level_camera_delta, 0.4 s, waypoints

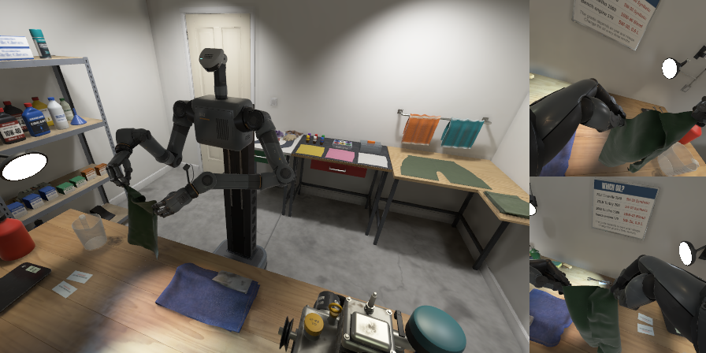R -545 504 828, 38 85 -36, -33 -23 -91, 0, tips 17 51 119, 24 56 124, 6 57 126, -13 50 121. L -412 569 753, -86 49 15, 17 -2 99, 0, tips 15 -41 124, 24 -50 125, 6 -52 125, -13 -48 121. Base. Camera 924, 1 49 87, 100 -2 0

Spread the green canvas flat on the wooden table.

R504532490496494473500t505522487i498480490m500488494 L515459491493508475501t507461479i498523489m500512494r499500500 B500500500
